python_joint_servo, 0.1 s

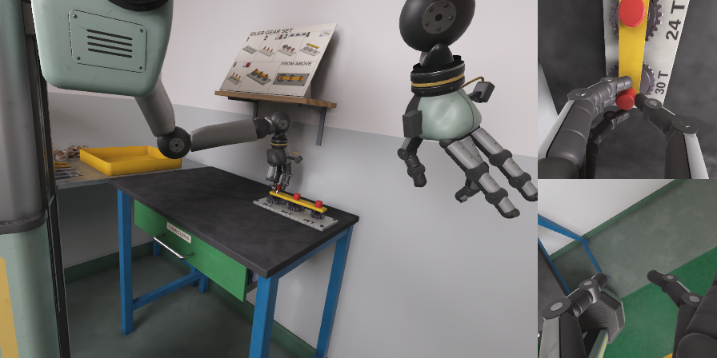R joints 119 87 -115 127 -73 -14 -137, 477 -426 1066, 42 -3 -91, -9 -100 -1, 50, tips 0 -35 145, 23 102 129, 0 33 147, -23 103 129. L joints 19 -1 -3 90 -12 -103 34, 591 193 869, 12 3 -99, -94 -32 -12, 19, tips 0 17 145, 23 -4 146, 0 -20 148, -23 -2 146. Torso joints 815. Base. Camera 36 -644 1153, 51 82 -25, 86 -49 11
right.servo_j([2.069, 1.521, -2.006, 2.209, -1.283, -0.246, -2.398])
right.gripper.move(0.050)
right.move_thumb(0.000, -0.035, 0.145)
right.move_index(0.023, 0.102, 0.129)
right.move_middle(0.000, 0.033, 0.147)
right.move_ring(-0.023, 0.103, 0.129)
left.servo_j([0.340, -0.025, -0.061, 1.566, -0.202, -1.794, 0.588])
left.gripper.move(0.019)
left.move_thumb(0.000, 0.017, 0.145)
left.move_index(0.023, -0.004, 0.146)
left.move_middle(0.000, -0.020, 0.148)
left.move_ring(-0.023, -0.002, 0.146)
torso.move(0.815)
base.move(0.000, 0.000, 0.000)

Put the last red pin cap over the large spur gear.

right.move_thumb(0.000, -0.034, 0.145)
right.move_index(0.023, 0.103, 0.129)
left.servo_j([0.338, -0.024, -0.062, 1.561, -0.202, -1.786, 0.588])
left.gripper.move(0.004)
left.move_thumb(0.000, 0.013, 0.143)
left.move_middle(0.000, -0.012, 0.145)
base.move(0.000, 0.000, -0.001)
